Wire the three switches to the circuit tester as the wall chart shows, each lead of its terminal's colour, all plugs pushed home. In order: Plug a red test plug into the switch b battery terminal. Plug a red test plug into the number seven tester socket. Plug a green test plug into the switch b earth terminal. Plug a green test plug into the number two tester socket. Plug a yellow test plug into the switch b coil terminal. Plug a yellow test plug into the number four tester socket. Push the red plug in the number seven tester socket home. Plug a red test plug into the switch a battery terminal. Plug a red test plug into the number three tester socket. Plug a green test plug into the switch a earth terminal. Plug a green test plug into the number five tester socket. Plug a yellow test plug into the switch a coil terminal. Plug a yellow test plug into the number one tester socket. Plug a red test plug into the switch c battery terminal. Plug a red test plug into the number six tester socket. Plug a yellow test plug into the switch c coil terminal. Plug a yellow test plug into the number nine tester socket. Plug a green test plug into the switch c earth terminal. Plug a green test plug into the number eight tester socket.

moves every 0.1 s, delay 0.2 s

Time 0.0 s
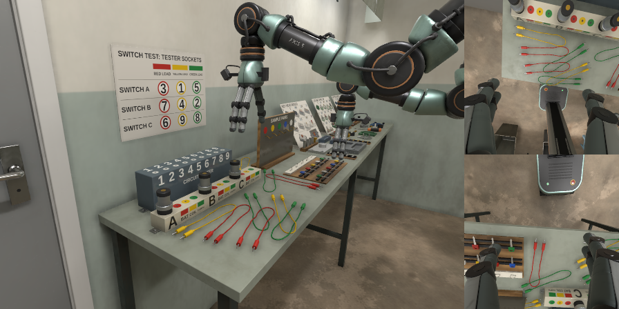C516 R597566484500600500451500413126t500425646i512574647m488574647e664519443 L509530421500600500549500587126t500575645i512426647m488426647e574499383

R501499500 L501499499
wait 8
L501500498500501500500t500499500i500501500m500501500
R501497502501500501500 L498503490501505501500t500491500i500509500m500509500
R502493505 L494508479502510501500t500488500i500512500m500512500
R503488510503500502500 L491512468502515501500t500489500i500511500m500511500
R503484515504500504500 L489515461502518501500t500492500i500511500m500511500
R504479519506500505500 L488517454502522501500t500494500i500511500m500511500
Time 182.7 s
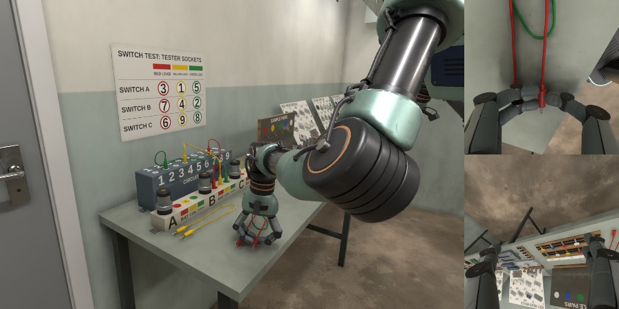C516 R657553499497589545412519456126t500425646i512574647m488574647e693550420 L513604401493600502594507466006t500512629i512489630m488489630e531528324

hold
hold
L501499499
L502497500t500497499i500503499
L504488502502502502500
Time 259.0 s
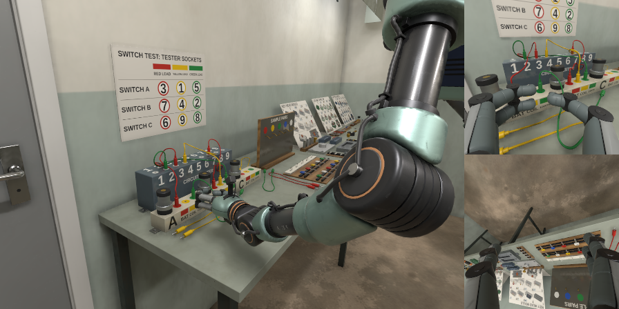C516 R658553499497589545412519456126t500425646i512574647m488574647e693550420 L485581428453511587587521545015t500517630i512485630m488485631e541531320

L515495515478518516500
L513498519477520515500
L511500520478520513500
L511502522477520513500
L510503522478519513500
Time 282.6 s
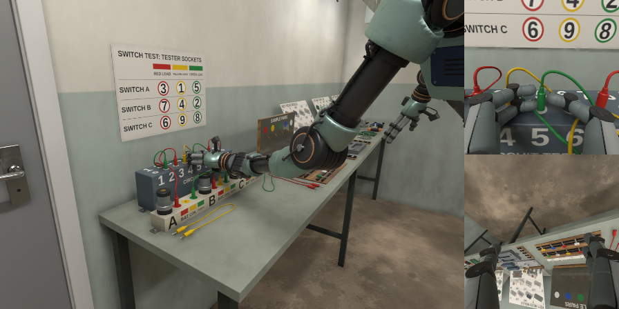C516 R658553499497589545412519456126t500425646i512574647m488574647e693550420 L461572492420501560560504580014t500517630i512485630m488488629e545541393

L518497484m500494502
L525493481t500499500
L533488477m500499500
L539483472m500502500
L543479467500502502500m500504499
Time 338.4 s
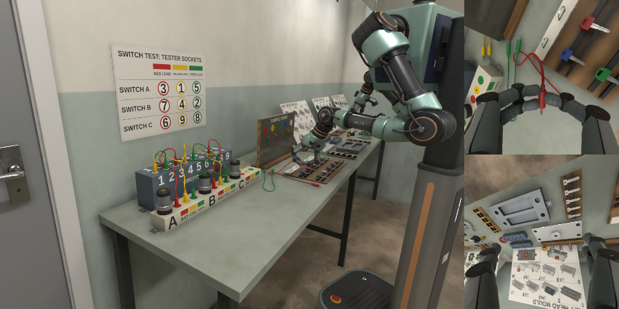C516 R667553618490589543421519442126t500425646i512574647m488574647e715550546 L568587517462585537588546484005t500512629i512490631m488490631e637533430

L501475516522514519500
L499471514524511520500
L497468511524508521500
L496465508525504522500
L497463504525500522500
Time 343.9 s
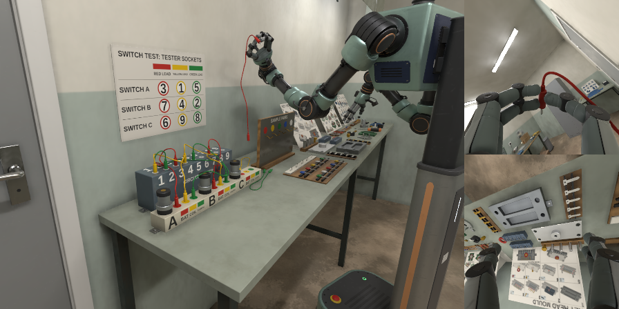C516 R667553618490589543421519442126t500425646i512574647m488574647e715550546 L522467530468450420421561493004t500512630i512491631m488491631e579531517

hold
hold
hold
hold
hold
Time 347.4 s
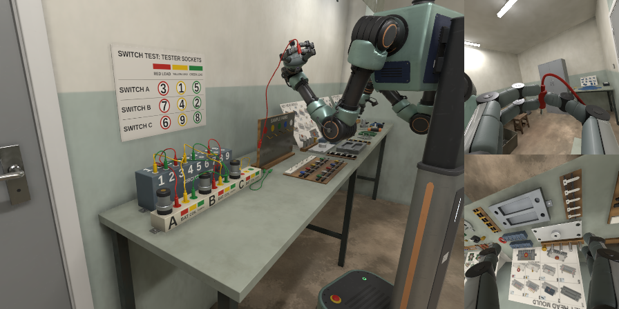C516 R667553618490589543421519442126t500425646i512574647m488574647e715550546 L556485482485467407402518510004t500512630i512491631m488491631e604550483

L486560487497520505500
L481559496500520503500
L477558504503520501500
L474555510505520501500
L473554515505522501500
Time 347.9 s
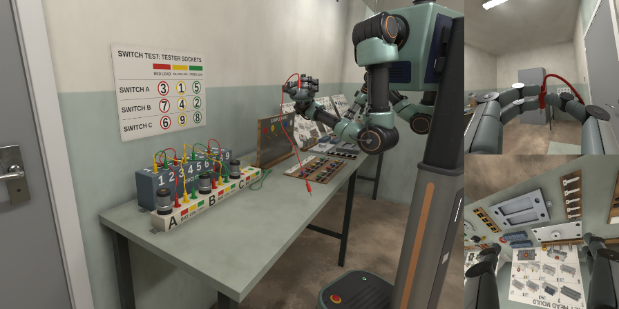C516 R667553618490589543421519442126t500425646i512574647m488574647e715550546 L548516476457461419410510542004t500512630i512491631m488491631e618549460

L473553518504524500500
L475549518503527497500
L477545517504529495500
L481542516505530492500
L485540518505530489500
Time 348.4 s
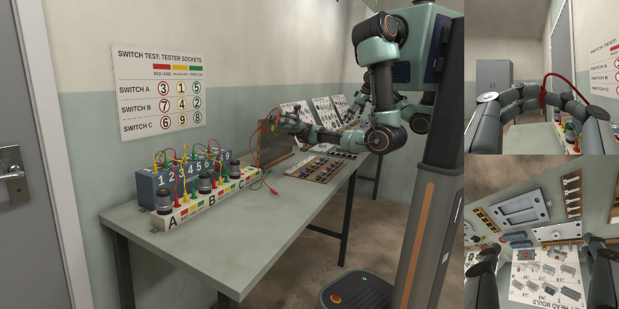C516 R667553618490589543421519442126t500425646i512574647m488574647e715550546 L534543487424467444438508578004t500512630i512491631m488491631e622548455

L489537520506529487500
L490537522507528486500
L487539522507526486500
L482543521506525486500
L475540516505518489500
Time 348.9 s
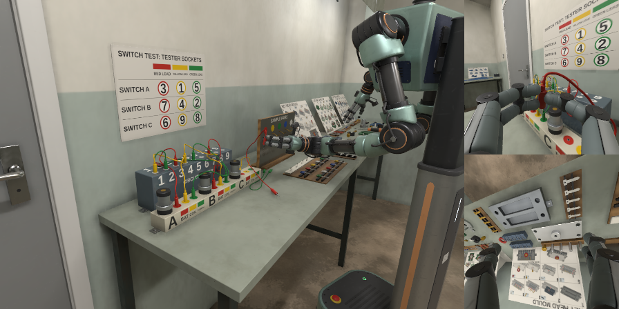C516 R667553618490589543421519442126t500425646i512574647m488574647e715550546 L527563498402488483482507598004t500512630i512491631m488491631e625544444

L471534509503509494500
L470528504501504497500
L474521501
L481513500
L487507500
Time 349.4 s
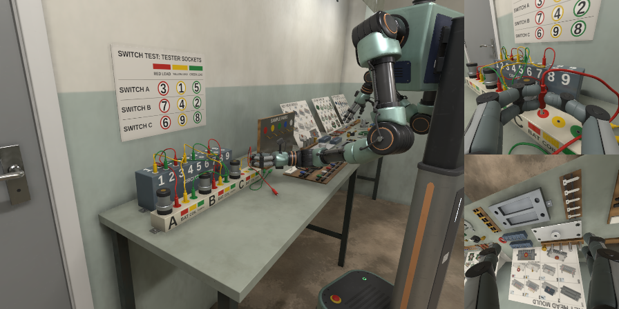C516 R667553618490589543421519442126t500425646i512574647m488574647e715550546 L512584505400502505505503600004t500512630i512491631m488491631e610546443

L494503499
hold
hold
hold
hold
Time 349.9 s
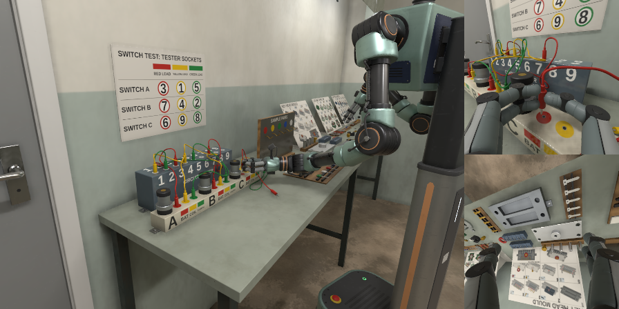C516 R667553618490589543421519442126t500425646i512574647m488574647e715550546 L508586505400502505505503600004t500512630i512491631m488491631e606547445

hold
hold
hold
hold
hold
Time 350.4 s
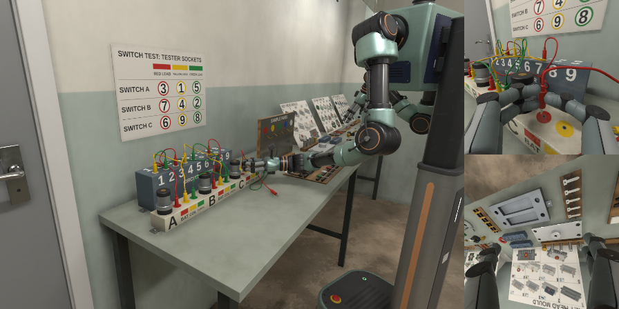C516 R667553618490589543421519442126t500425646i512574647m488574647e715550546 L508586505400502505505503600004t500512630i512491631m488491631e606547445

hold
L499502501500500501500
L498505503
L499504503499501501500
L500502501
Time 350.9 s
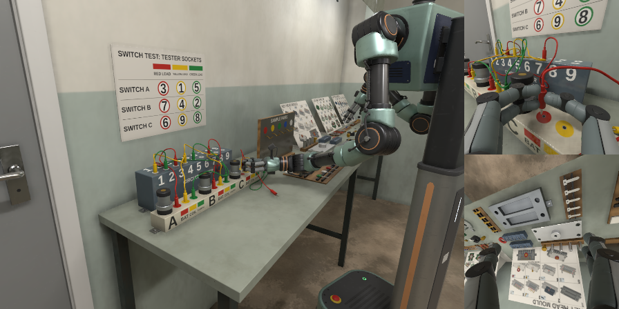C516 R667553618490589543421519442126t500425646i512574647m488574647e715550546 L508587505400501505505503600004t500512630i512491631m488491631e606547446

L501501499500500500500
L501501499
L501501499
L500501499
L499501499
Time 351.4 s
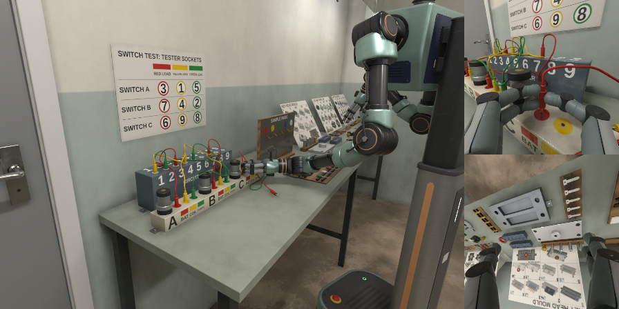C516 R667553618490589543421519442126t500425646i512574647m488574647e715550546 L508588506400501505505503600004t500512630i512491631m488491631e606548447

L499501499
L499501499
L499501499
hold
L501500499
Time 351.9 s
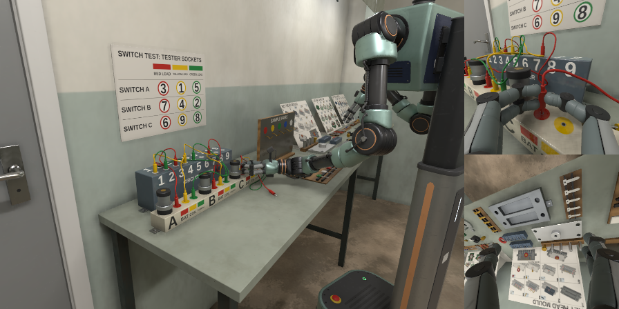C516 R667553618490589543421519442126t500425646i512574647m488574647e715550546 L507589506400501505505503600004t500512630i512491631m488491631e605548447

L501502499
L501502499
hold
L501501499
hold
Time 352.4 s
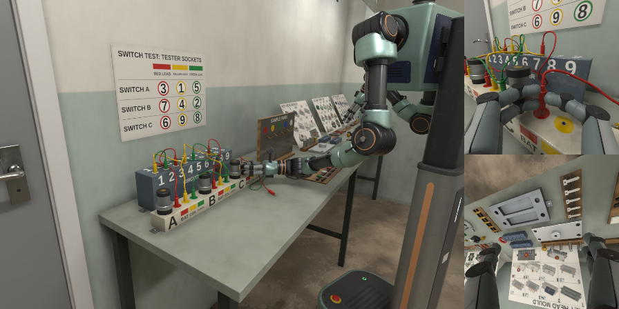C516 R667553618490589543421519442126t500425646i512574647m488574647e715550546 L507590506400501505505503600004t500512630i512491631m488491631e605548448

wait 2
L501504499
L501506499
L501509499
L501509499
L500511498
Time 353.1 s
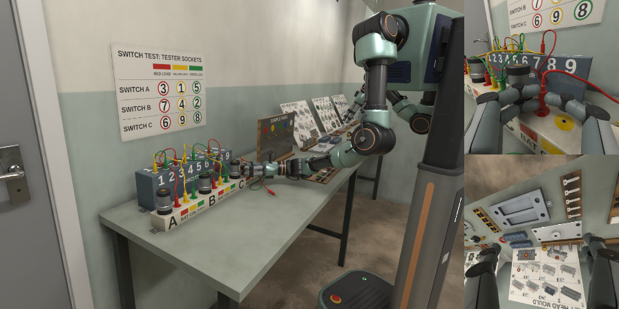C516 R667553618490589543421519442126t500425646i512574647m488574647e715550546 L507591506400500505505503600004t500512630i512491631m488490631e605548449

L500513498
L501513499
L503511499
L502511499
L501511499
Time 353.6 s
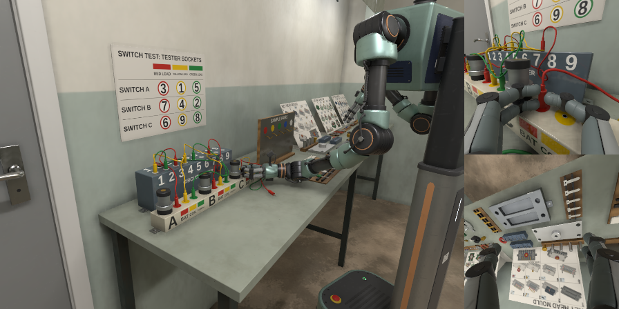C516 R668553617489589544421519442126t500425646i512574647m488574647e715550546 L507593506400499505505503600004t500512630i512490631m488490631e604549451

L501508499
L501504498
L501502499
L501500499
hold
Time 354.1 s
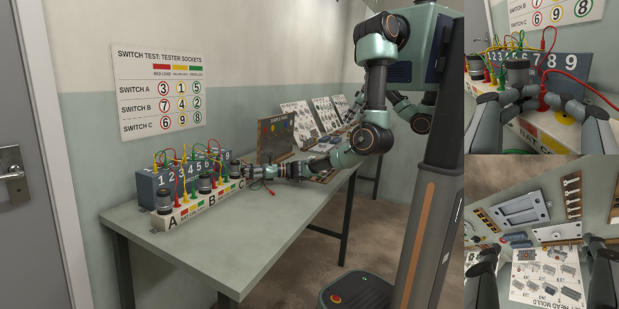C516 R667553618490589543421519442126t500425646i512574647m488574647e715550546 L507593506400501505505504600004t500512630i512490631m488490631e604549450

L501499499
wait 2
Lt500491495i500507496m500507496
Lt500500501i500501500m500501500
L501500499t500502500i500499500m500499500
Lt500503500i500497500m500497500
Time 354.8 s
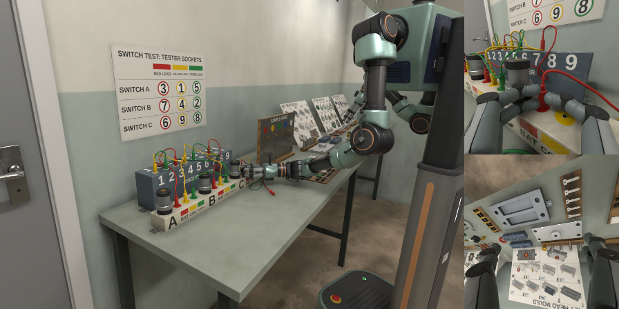C516 R667553618490589544421519442126t500425646i512574647m488574647e715550546 L507593506400501505505504600005t500512630i512490632m488490631e605548449

Lt500504499i500496499m500496499
Lt500504500i500496500m500495500
Lt500502500i500497500m500495500
hold
L503500498m500496501
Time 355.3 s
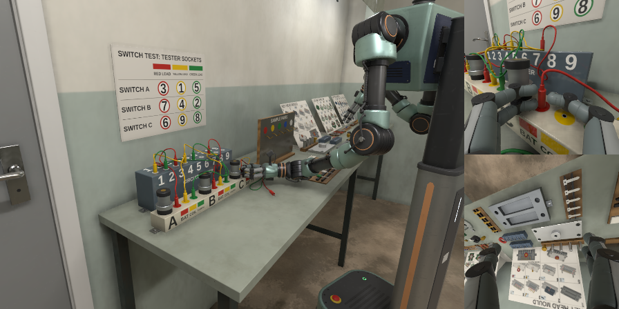C516 R667553618490589543421519442126t500425646i512574647m488574647e715550546 L507593506400501505505504600014t500517630i512485631m488486630e605548449

L508499498
L515499498
L523497499
L530494499
L537490498m500501500
L542486496m500502499
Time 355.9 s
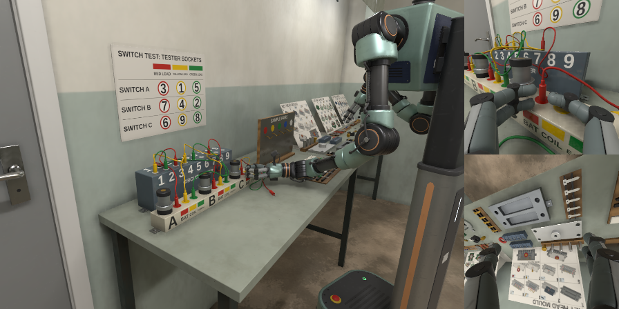C516 R667553618490589543421519442126t500425646i512574647m488574647e715550546 L514592506400501505505504600016t500517630i512485631m488483631e612548448

L544482492t500499499
L541485487500501501500i500500499
L535493481
L527500479
L520503481
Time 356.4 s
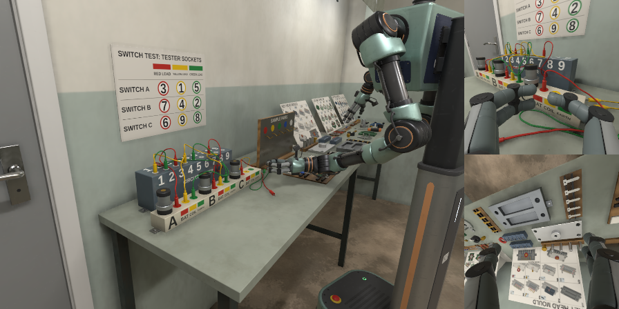C516 R667553618490589543421519442126t500425646i512574647m488574647e715550546 L536585501400501505506504600015t500517629i512485631m488484631e632541441

L514503487
L506502494
hold
L500500500500499500500
hold
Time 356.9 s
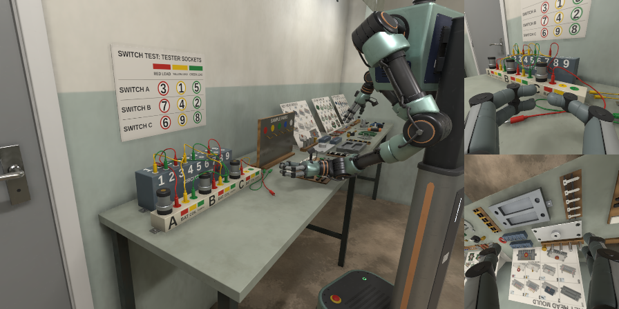C516 R667553618490589544421519442126t500425646i512574647m488574647e715550546 L544587494400501506506504600014t500516629i512485630m488484631e637537438

hold
B499504500
B495516500
B491530500
B489538500
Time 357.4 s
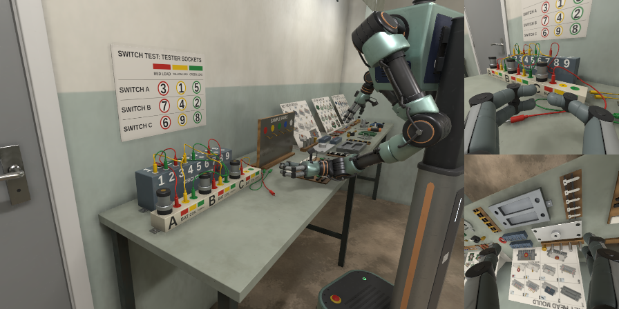C516 R667553617489590543421519442126t500425646i512574647m488574647e713550544 L544586494400501505505504600014t500516629i512485630m488484631e635538437

B490536500
L498500497 B493524500
hold
hold
hold
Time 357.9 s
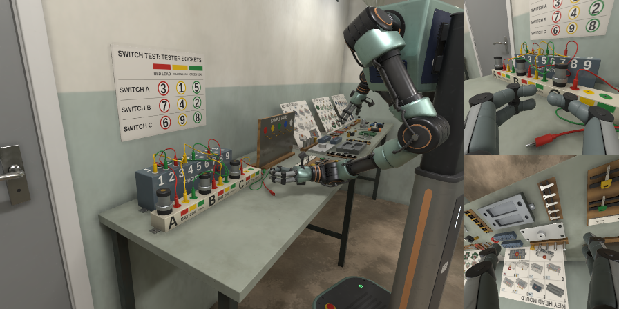C516 R654552602490589544421520442126t500425646i512574647m488574647e704550533 L531587479400501505505503600014t500516629i512485630m488484631e625538425

hold
hold
hold
hold
hold
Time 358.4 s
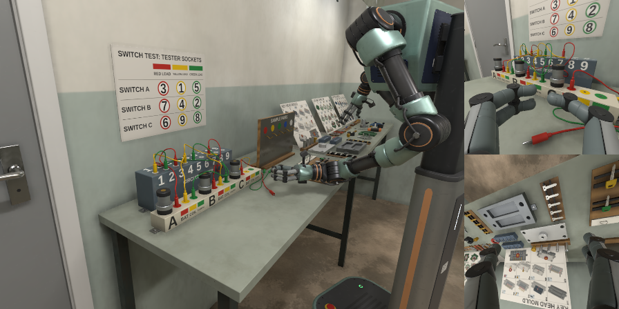C516 R656553605490589543421519442126t500425646i512574647m488574647e704550533 L533587481400501505505504600014t500516629i512485630m488484631e626538426

hold
hold
L499501500500506498500
L498504499499512497500
L498505499498517496500
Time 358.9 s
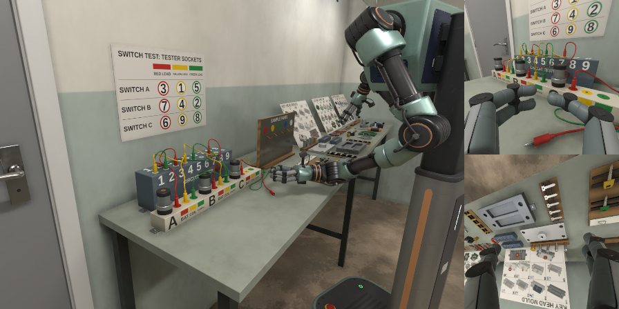C516 R656553605490589543421519442126t500425646i512574647m488574647e704550533 L533586482400501506506504600014t500516629i512485630m488484631e626537424

L498505501498521494500
L498507502498525492500
L497507502497527492500
L496507502496528491500
L496507503495528489500
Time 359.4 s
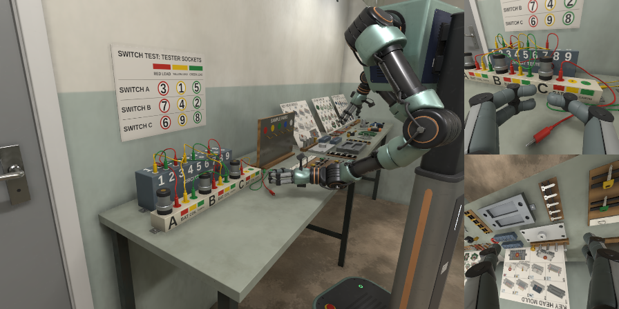C516 R656553605490589543421519442126t500425646i512574647m488574647e704550533 L532590483412514546547505588014t500516629i512485630m488484631e615530406

L496507505494528488500
L497506506492527487500
L497505507490526486500
L498505509489524487500
L499504509488519488500
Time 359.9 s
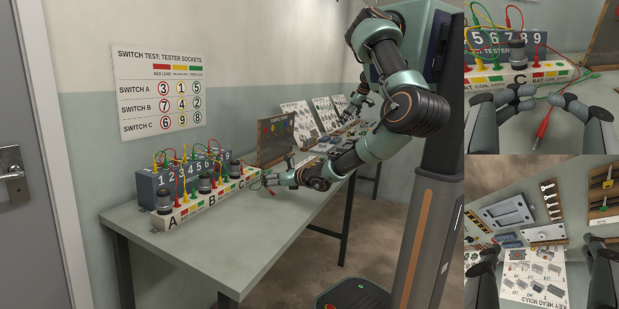C516 R656553604490589544421519442126t500425646i512574647m488574647e704550533 L531594486446535576582500558014t500516629i512485630m488484631e584516391

L499504507487514490500
L501503507487512491500
L501503508483512490500
L500503508478511489500
L502501505474509490500
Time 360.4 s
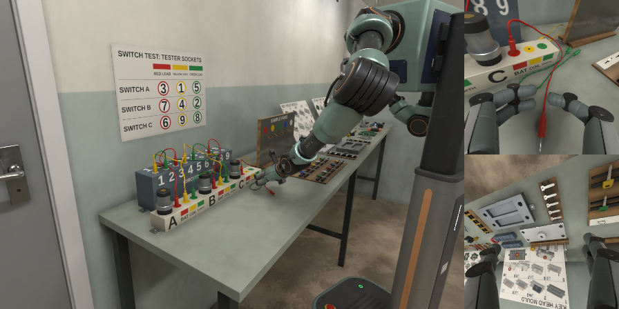C516 R656553604490589544421519442126t500425646i512574647m488574647e704550533 L531598491483565574595491529014t500516629i512485630m488484631e559505393

L503499501473506493500
L505496496473504495500
L506493492473502497500
L506492489474501498500
L506492488478500498500
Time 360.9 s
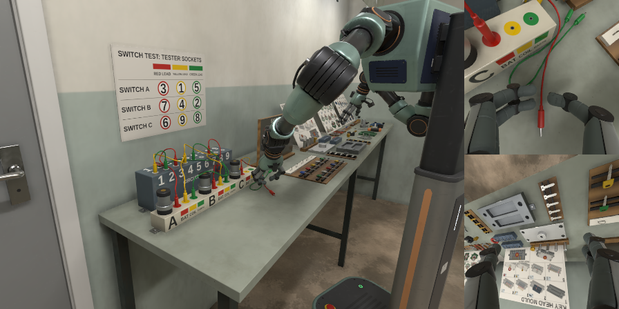C516 R656553605490589544421519442126t500425646i512574647m488574647e704550533 L533598490499593536597492524014t500516629i512485630m488484631e547505401

L506492489481500499500
L505493491485500499500
L505494492488500499500
L504496494491500500500
L503497496495500500500
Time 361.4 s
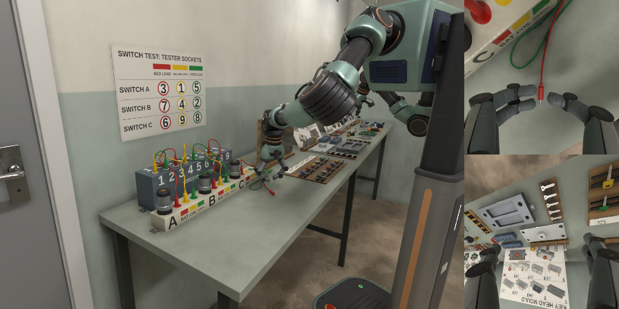C516 R656553605490589543421519442126t500425646i512574647m488574647e704550533 L535595485500600507597498525014t500516629i512485630m488484631e553517406

L501498498498500500500
L501499499
hold
hold
L501500500
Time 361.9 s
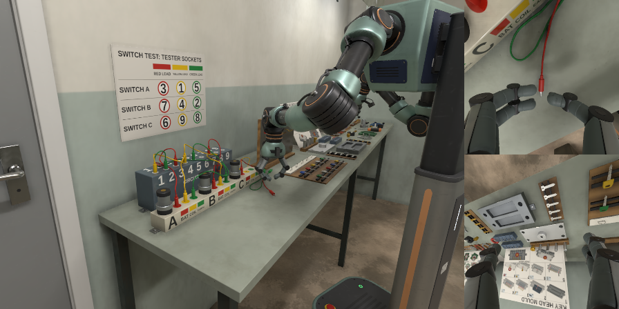C516 R656553605490589544421519442126t500425646i512574647m488574647e704550533 L535594483500600500597500525014t500516629i512485630m488484631e554520408

L501507499
L500514498
L500517498
L501517498
L501518498
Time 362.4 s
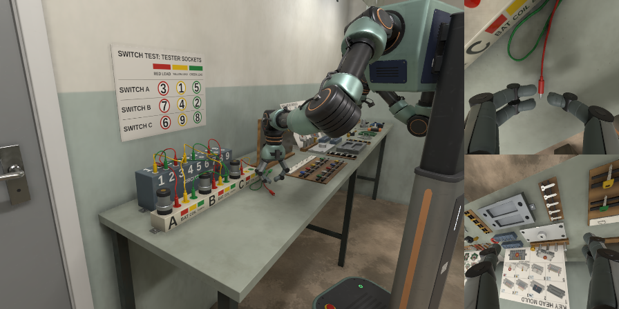C516 R656553605490589543421519442126t500425646i512574647m488574647e704550533 L535599483500600500597500525014t500516629i512485630m488484631e559524409

L501517499
L501513499
L500508500
L500504500
L501502500
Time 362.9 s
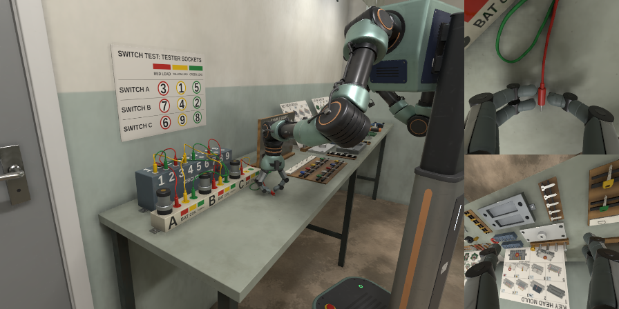C516 R656553605490589543421519442126t500425646i512574647m488574647e704550533 L535607483500600500597500525014t500516629i512485630m488484631e565530411

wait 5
L501499499
hold
hold
hold
L501499498
hold
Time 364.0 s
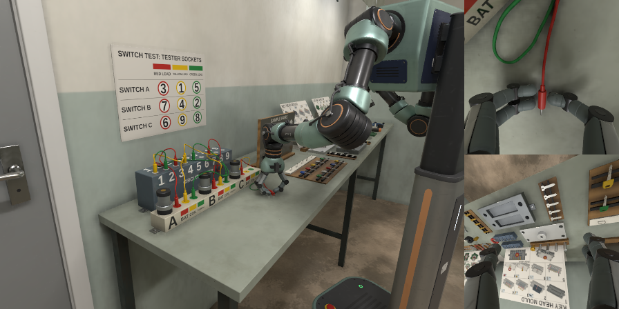C516 R656553605490589543421519442126t500425646i512574647m488574647e704550533 L535608483500600500597500525014t500516629i512485630m488484631e566531412

hold
hold
Lt500495500i500505500m500505500
hold
Li500505500m500505500
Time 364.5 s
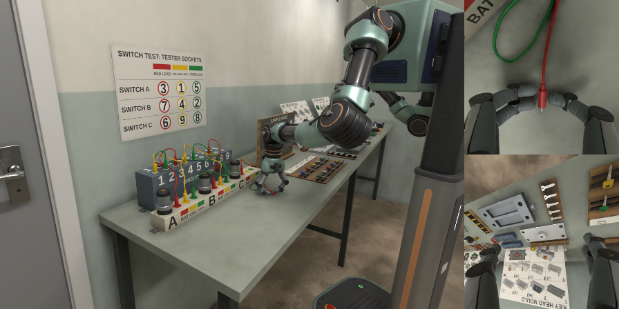C516 R656553605490589544421519442126t500425646i512574647m488574647e704550533 L535608482500600500597500525012t500515629i512486630m488485631e565530411

Lt500501500i500501500m500501500
Lt500499499i500501499m500501499
Lt500497497i500503498m500503498
Lt500495497
hold
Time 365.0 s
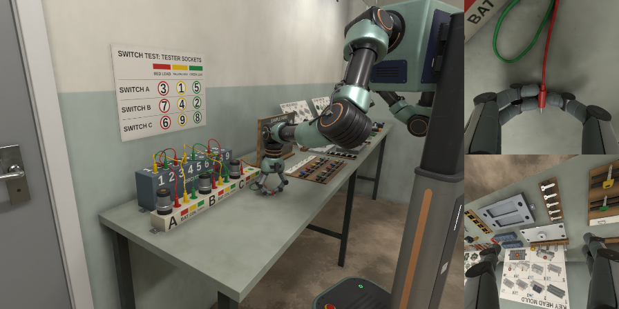C516 R656553605490589544421519442126t500425646i512574647m488574647e704550533 L535608482500600500597500525007t500513629i512489630m488489630e565530411

Lt500495498i500504498m500504498
hold
L501498499
L501496499
L501493500t500498499i500503499m500503499
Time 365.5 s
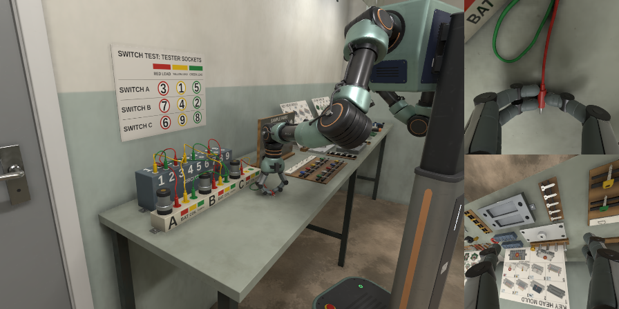C516 R656553605490589543421519442126t500425646i512574647m488574647e704550533 L535608482500600500597500525006t500512629i512489630m488489630e565530411

L501491500
L501488499
L501485499
L500487499
L501493500
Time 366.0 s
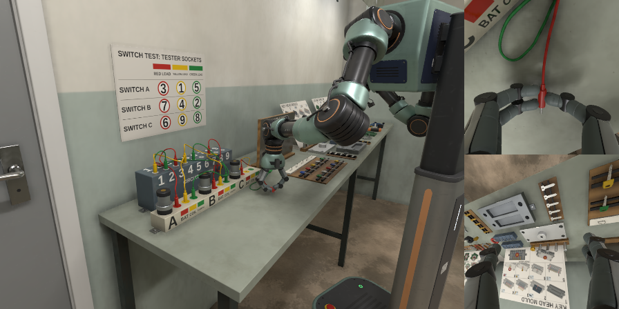C516 R656553605490589544421519442126t500425646i512574647m488574647e704550533 L535602482500600500597500525006t500513629i512489631m488489631e561526409

hold
L501499500t500496498i500503499
hold
L500493502501500500500t500495498i500504498m500503499
L500483507503500500500t500495497m500504498
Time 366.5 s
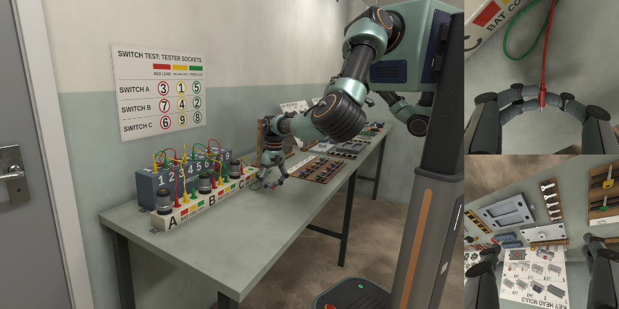C516 R656553605490589543421519442126t500425646i512574647m488574647e704550533 L535601482500600500597500525006t500513629i512490631m488489630e560525409

L501475516508501500500t500494497i500505497
L502472527514502501500i500506497m500505498
L501471538520503501500t500493496
L500469547525503501500
L498469550528503501500t500492495i500507496m500506497
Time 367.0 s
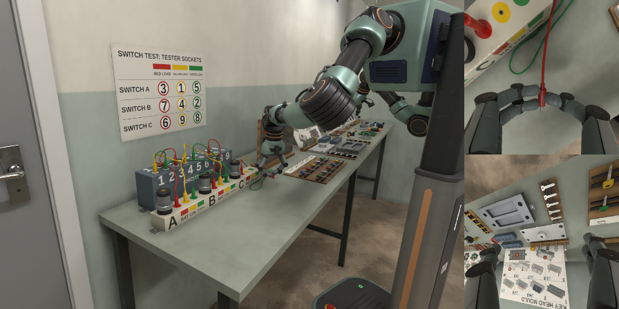C516 R656553605490589544421519442126t500425646i512574647m488574647e704550533 L535589494500598520597496522005t500512630i512490631m488490631e549515407

L495469551530504501500
L492469548533504502500t500491494i500508496m500507496
L489471541533502504500
L485472531532499505500t500490493i500509495m500508496
L481472522532497507500
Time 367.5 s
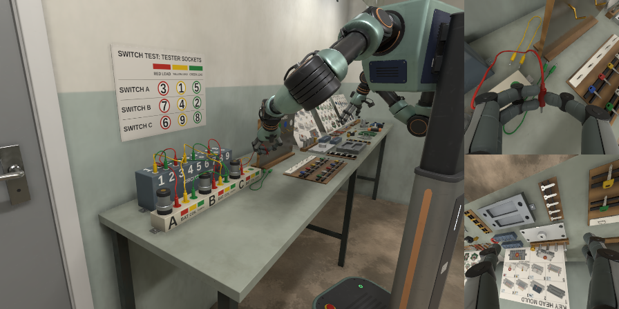C516 R656553605490589543421519442126t500425646i512574647m488574647e704550533 L532573521500574567599489512005t500512630i512490631m488490631e542505406

L476472512532494509500t500489493i500510495
L473473502531491511500t500488492i500510494m500509495
L471475490528489511500
L465477479527485512500
L462480471522480511500t500487491i500511493m500510494
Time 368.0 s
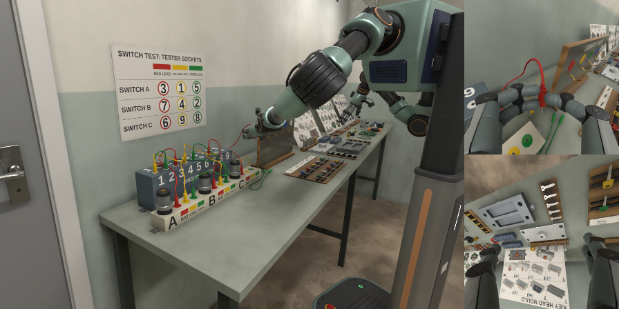C516 R656553604490589543421519442126t500425646i512574647m488574647e704550533 L519558527483527595598496519005t500512630i512490631m488490631e545505403

L462485467515477509500
L461488464510475507500t500486490i500512493m500511494
L458489460507471504500
L455493459503470502500
L451500461499471499500t500485489i500513492m500512493
